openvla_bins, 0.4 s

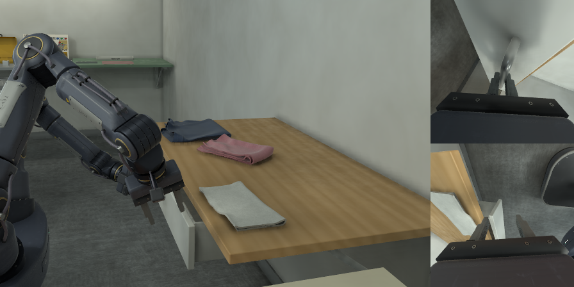R -111 153 989, 16 74 65, -91 36 -19, 60. L -211 151 1473, 85 37 -38, 32 -93 -18, 12. Base. Camera 1354, 3 -96 -28

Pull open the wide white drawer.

128 128 128 128 128 128 139 101 130 120 128 128 128 21 128 128 128
